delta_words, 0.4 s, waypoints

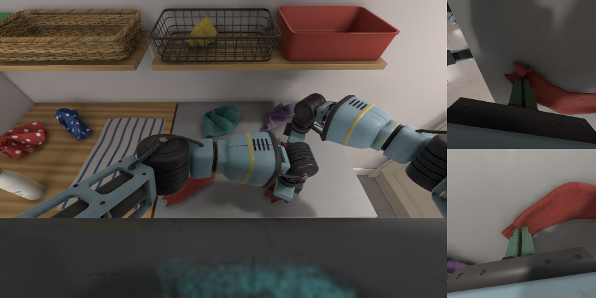R 268 564 417, 0 100 0, -41 0 -91, 5. L 185 564 224, 1 100 0, 42 -1 91, 3. Base. Head 0 54. Camera 578, 0 81 59, 100 0 0

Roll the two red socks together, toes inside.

R left 5 up 6 near 3 tipaway 0 open 2 L left 4 up 7 away 3 tipnear 1 open 2
